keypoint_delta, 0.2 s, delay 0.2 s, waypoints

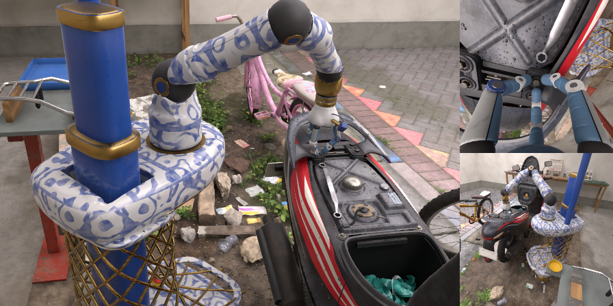R 287 651 1203, 0 100 0, -100 0 9, 20, tips 0 -18 146, 16 9 146, -15 9 146. Base. Camera 705, 1 49 87, 100 -3 0

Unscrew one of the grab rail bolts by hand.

R500493500478501473521501527t500500500i500500500m500500500 B500500500
